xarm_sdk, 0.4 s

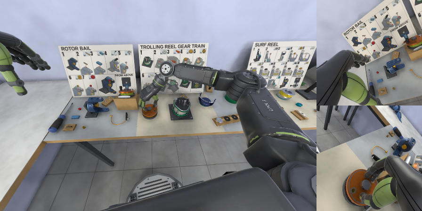R 473 -54 52, -1 0 -100, -18 98 1, 33, tips 15 22 124, 23 70 126, 6 71 125, -10 40 66, -21 39 59. L 416 261 329, 0 0 -100, -100 0 0, 96, tips 15 12 123, 21 -106 124, 4 -106 125, -13 -107 122, -28 -104 102. Base. Camera 98 -17 496, 64 -14 -76, -22 -98 0
right.set_servo_cartesian([472.7, -54.1, 52.2, 179.7, -0.8, -169.7])
right.set_gripper_position(294)
right.move_thumb(15.0, 22.3, 124.3)
right.move_index(23.3, 70.5, 125.6)
right.move_middle(6.2, 70.7, 125.0)
right.move_ring(-9.6, 40.5, 65.9)
right.move_little(-21.4, 39.4, 59.3)
left.set_servo_cartesian([416.4, 260.7, 329.0, 179.9, 0.0, -89.9])
left.set_gripper_position(850)
left.move_thumb(15.1, 12.0, 123.1)
left.move_index(21.1, -105.7, 124.2)
left.move_middle(4.0, -106.2, 125.3)
left.move_ring(-12.5, -106.9, 121.5)
left.move_little(-28.1, -104.4, 102.2)
base.move(0.0, 0.0, 0.0)

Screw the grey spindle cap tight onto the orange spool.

right.set_servo_cartesian([473.2, -51.7, 51.1, 179.5, -0.1, -151.9])
right.set_gripper_position(295)
right.move_thumb(15.7, 22.4, 124.3)
right.move_index(23.3, 70.8, 125.6)
right.move_middle(6.1, 70.0, 125.1)
right.move_ring(-9.7, 40.5, 66.1)
right.move_little(-21.0, 39.2, 59.3)
left.set_servo_cartesian([416.4, 261.8, 328.4, 179.8, 0.0, -89.9])
